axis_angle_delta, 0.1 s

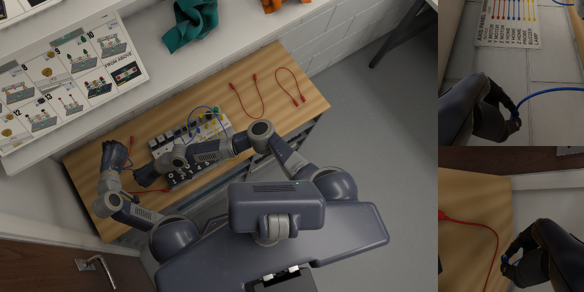R 411 318 82, 52 43 -74, -64 77 1, 1, tips 16 35 124, 17 58 125, 7 45 62, -10 43 56, -22 42 51. L 464 362 307, 73 34 -60, -60 75 -30, 2, tips 15 -34 124, 16 -58 125, 6 -46 63, -10 -43 56, -22 -42 51. Base. Camera -8 133 1444, 31 -10 -95, -30 -96 1

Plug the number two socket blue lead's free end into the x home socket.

right position: 0.0 0.0 -4.4; rotation: 0.26 -0.50 0.83 3.6; gripper: 0.0; thumb: 0.2 1.5 -0.5; index: 0.2 -1.6 -0.6; middle: 0.0 0.0 0.0; ring: 0.0 0.0 0.0; little: 0.0 0.0 0.0
left position: 0.0 -0.1 0.0; gripper: 0.0; thumb: 0.2 -1.6 -0.5; index: 0.3 1.7 -0.7; middle: 0.0 0.1 0.1; ring: 0.0 0.0 0.0; little: 0.0 0.0 0.0
base: 0.0 0.0 0.0
